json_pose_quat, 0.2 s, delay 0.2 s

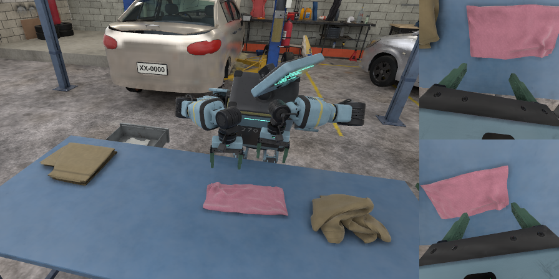R 592 -111 990, -1 1 -100, 16 -99 -1, 94. L 490 62 989, 4 0 -100, -9 -100 0, 95. Base. Camera 1399 -5 1588, -84 -18 -51, -22 97 2
{"right": {"position": [0.592, -0.111, 0.990], "rotation": [0.003, -0.997, -0.083, 0.003], "gripper": 0.094}, "left": {"position": [0.490, 0.062, 0.989], "rotation": [0.001, -0.999, 0.046, -0.022], "gripper": 0.095}, "base": [0.000, 0.000, 0.000]}

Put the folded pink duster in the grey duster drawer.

{"right": {"position": [0.599, -0.106, 0.985], "rotation": [0.003, -0.997, -0.083, 0.005]}, "left": {"position": [0.493, 0.057, 0.984], "rotation": [0.001, -0.999, 0.039, -0.029]}}
